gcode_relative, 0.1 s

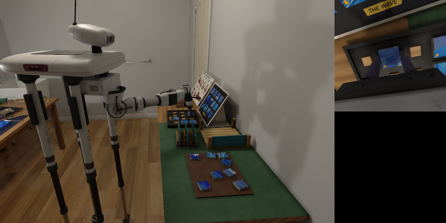R 606 612 42, 20 5 -98, 24 -97 0, 49. Base. Camera 781 -1004 725, -21 90 -38, 97 22 -2

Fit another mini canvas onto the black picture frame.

G91 G1 X-0.1 Y0.2 Z-4.3 A0.0 B0.0 C0.0 S39.3
